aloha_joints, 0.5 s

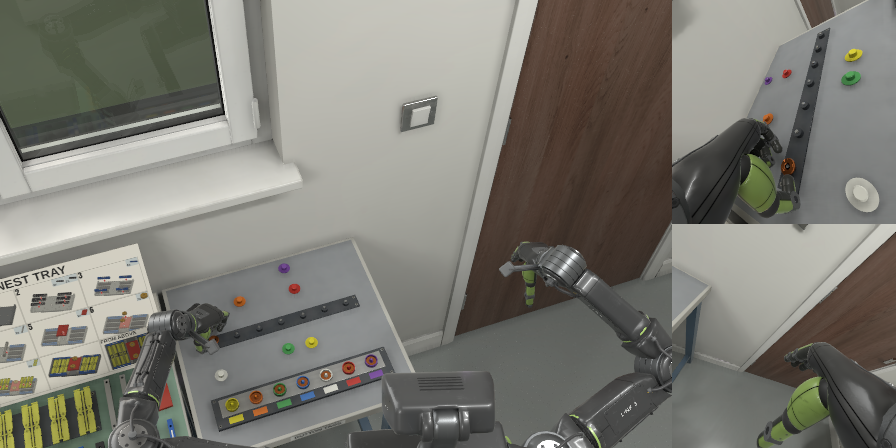R joints 97 63 -60 114 -101 98 -133, 452 -279 1039, 0 0 -100, 100 0 0, 96, tips 15 -12 123, 21 106 124, 4 106 125, -13 107 122, -28 104 102. L joints 104 79 -113 90 112 -48 -34, 483 423 819, 0 0 -100, -82 58 0, 19, tips 17 -23 106, 17 -71 107, 6 -44 74, -10 -40 66, -21 -39 59. Torso joints 292. Base. Camera -444 207 2406, 62 -5 -78, -8 -100 0
[1.823, 1.379, -1.980, 1.574, 1.963, -0.842, -0.588, 0.20, 0.017, -0.023, 0.106, 0.017, -0.071, 0.107, 0.006, -0.044, 0.074, -0.010, -0.040, 0.066, -0.021, -0.039, 0.059, 1.689, 1.097, -1.048, 1.992, -1.765, 1.705, -2.321, 1.00, 0.015, -0.012, 0.123, 0.021, 0.106, 0.124, 0.004, 0.106, 0.125, -0.013, 0.107, 0.122, -0.028, 0.104, 0.102, 0.292, 0.000, 0.000, 0.000]

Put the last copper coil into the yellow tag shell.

[1.798, 1.374, -1.983, 1.566, 1.972, -0.817, -0.606, 0.11, 0.017, -0.028, 0.106, 0.018, -0.063, 0.108, 0.006, -0.044, 0.074, -0.010, -0.040, 0.066, -0.021, -0.039, 0.059, 1.689, 1.097, -1.048, 1.992, -1.765, 1.705, -2.321, 1.00, 0.015, -0.012, 0.123, 0.021, 0.106, 0.124, 0.004, 0.106, 0.125, -0.013, 0.107, 0.122, -0.028, 0.104, 0.102, 0.292, 0.000, 0.000, 0.000]
